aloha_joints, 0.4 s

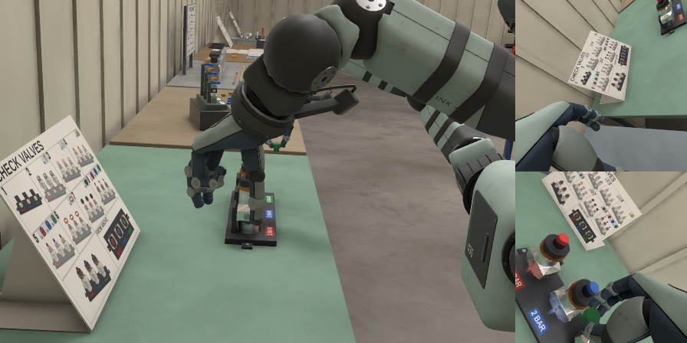R joints 151 60 46 72 71 -29 -94, 510 -450 190, -1 1 -100, 95 31 -1, 16, tips 12 23 104, 20 52 105, 5 51 105, -8 36 49. L joints 162 36 29 65 60 -61 -90, 503 347 316, -1 0 -100, -82 57 1, 66, tips 13 0 105, 20 -79 106, 5 -78 106, -8 -34 55. Torso joints 622. Base. Camera 412 970 547, 9 -95 -29, -99 -11 5
[2.820, 0.622, 0.498, 1.129, 1.042, -1.071, -1.578, 0.82, 0.013, 0.000, 0.105, 0.020, -0.079, 0.106, 0.005, -0.078, 0.106, -0.008, -0.034, 0.055, 2.631, 1.052, 0.802, 1.256, 1.237, -0.507, -1.635, 0.19, 0.012, 0.023, 0.104, 0.020, 0.052, 0.105, 0.005, 0.051, 0.105, -0.008, 0.036, 0.049, 0.622, 0.000, 0.000, 0.000]

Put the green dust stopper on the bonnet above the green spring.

[2.823, 0.624, 0.499, 1.134, 1.043, -1.069, -1.578, 0.82, 0.013, 0.000, 0.105, 0.020, -0.079, 0.106, 0.005, -0.078, 0.106, -0.008, -0.034, 0.055, 2.400, 0.764, 0.595, 0.678, 1.062, -0.743, -1.549, 0.01, 0.012, 0.030, 0.103, 0.019, 0.049, 0.104, 0.005, 0.048, 0.104, -0.008, 0.036, 0.049, 0.622, 0.000, 0.000, 0.000]
